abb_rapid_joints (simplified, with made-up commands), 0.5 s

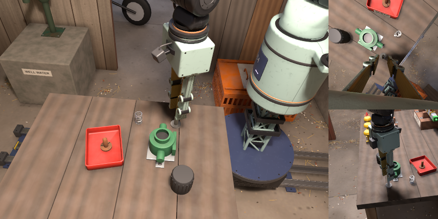R joints -43 34 123 0 23 -161, 489 421 82, 0 0 -100, 41 -91 0, 36. Torso joints 153. Camera 521 946 620, 1 -69 -73, -100 -7 5
MoveAbsJ [-42.6,33.8,123.4,-0.4,22.8,-161.3], v10, fine, tool0;
g_MoveTo 36.3;
Set_torso [153.3];

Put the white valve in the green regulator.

MoveAbsJ [-42.6,37.0,124.1,-0.4,18.8,-161.3], v80, fine, tool0;
